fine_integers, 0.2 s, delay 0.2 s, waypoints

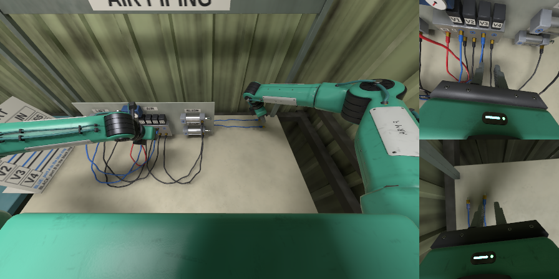R 701 -299 102, 6 -49 -87, -99 -14 1, 24. L 514 259 174, 50 -4 -87, -7 -100 0, 24. Base. Head 0 53. Camera 130 1 667, 60 0 -80, 0 -100 0
70082,-29904,10238,20745,-17957,5461,2366,51445,25923,17446,30092,-1097,8077,2365,0,0,0,21,9258

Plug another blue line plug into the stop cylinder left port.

72586,-32940,7333,18715,-19639,5042,2366,51391,25932,17450,30091,-1129,7991,2311,76,45,-2,158,9306
